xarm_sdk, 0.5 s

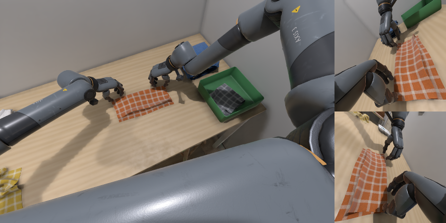R 574 -106 46, 1 -2 -100, 42 91 -2, 32, tips 17 23 124, 26 71 125, 6 72 125, -15 71 121. L 565 117 41, 0 -1 -100, -56 83 -1, 32, tips 17 -23 123, 26 -71 125, 6 -71 124, -15 -71 121. Base. Camera 111 -17 662, 44 -12 -89, -26 -96 0
right.set_servo_cartesian([574.4, -106.2, 46.4, -179.0, 0.9, 155.4])
right.set_gripper_position(286)
right.move_thumb(16.8, 22.6, 123.6)
right.move_index(25.7, 71.2, 124.9)
right.move_middle(5.6, 71.6, 125.0)
right.move_ring(-14.8, 71.3, 121.0)
left.set_servo_cartesian([565.0, 116.7, 41.2, -179.6, -0.3, -146.0])
left.set_gripper_position(284)
left.move_thumb(16.7, -22.6, 123.4)
left.move_index(25.8, -71.5, 124.5)
left.move_middle(5.6, -70.9, 124.2)
left.move_ring(-14.8, -71.3, 120.8)
base.move(0.0, 0.0, 0.0)

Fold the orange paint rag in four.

right.set_servo_cartesian([576.8, -103.5, 22.9, -179.0, 1.1, 155.6])
right.set_gripper_position(283)
right.move_thumb(16.5, 22.9, 123.6)
right.move_index(25.8, 71.1, 124.9)
right.move_ring(-15.0, 71.2, 121.1)
left.set_servo_cartesian([567.1, 115.7, 19.0, -178.9, -0.3, -145.9])
left.set_gripper_position(286)
left.move_thumb(16.8, -22.3, 123.5)
left.move_index(25.7, -71.2, 124.1)
left.move_middle(5.6, -70.8, 124.2)
left.move_ring(-14.9, -71.3, 120.8)
